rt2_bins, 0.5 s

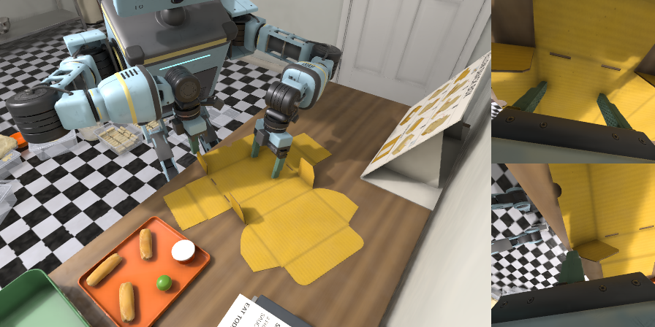R 405 -98 63, 0 0 -100, 100 1 0, 0. L 526 63 16, 0 -26 -97, 100 0 0, 95. Base. Camera 1071 -312 642, -63 36 -69, 53 85 -4

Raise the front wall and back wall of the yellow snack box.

0 176 128 143 128 128 128 255 128 128 128 128 128 128 33 128 128 128
